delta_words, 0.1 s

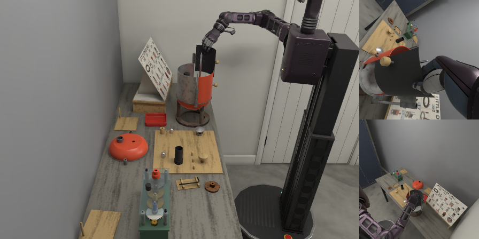R 172 574 1689, -41 91 9, -37 -7 -93, 0, tips 12 34 104, 18 45 105, 3 44 105, -11 43 102, -23 41 91. Base. Camera 983, 1 52 85, 100 -3 0

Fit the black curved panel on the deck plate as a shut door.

R down 17 tipaway 0t508532482i497479488m501492495r501496498l500500500 B500500500
